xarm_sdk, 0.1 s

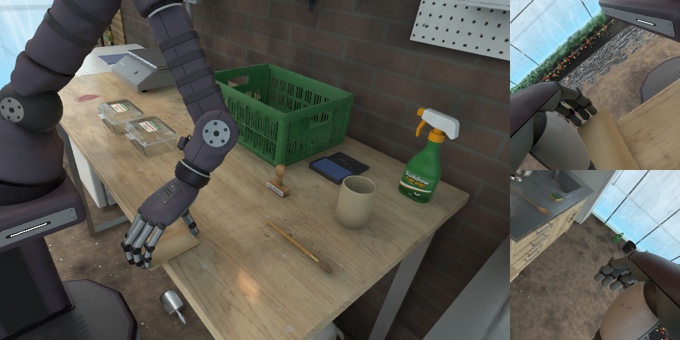R 483 82 461, 0 0 -100, 100 0 0, 114, tips 15 -24 137, 21 109 141, 4 109 141, -13 110 136, -28 111 118. L 400 316 11, 0 -1 -100, 1 100 -1, 108, tips 16 21 138, 20 -101 141, 4 -102 140, -12 -96 136, -28 -99 121. Camera 858 134 494, -63 56 -54, 63 77 5
right.set_servo_cartesian([483.0, 82.0, 460.6, -179.9, 0.1, 90.0])
right.set_gripper_position(850)
right.move_thumb(15.1, -24.4, 137.4)
right.move_index(21.1, 109.2, 140.6)
right.move_middle(3.9, 109.5, 140.5)
right.move_ring(-12.6, 110.0, 135.9)
right.move_little(-28.1, 111.1, 118.2)
left.set_servo_cartesian([400.0, 316.3, 11.0, -179.3, -0.1, 179.6])
left.set_gripper_position(800)
left.move_thumb(15.7, 21.4, 138.4)
left.move_index(20.4, -100.6, 140.7)
left.move_middle(3.6, -101.6, 140.2)
left.move_ring(-12.4, -96.4, 135.7)
left.move_little(-27.7, -98.7, 121.1)

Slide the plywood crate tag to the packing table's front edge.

right.set_servo_cartesian([483.0, 81.9, 460.5, -179.9, 0.0, 90.0])
left.set_servo_cartesian([399.9, 314.5, 14.4, -179.6, 0.0, 179.5])
left.set_gripper_position(690)
left.move_thumb(15.2, 14.8, 140.4)
left.move_index(20.4, -98.1, 141.1)
left.move_middle(3.6, -102.2, 140.2)
left.move_ring(-12.4, -96.0, 135.7)
left.move_little(-27.8, -98.8, 121.1)
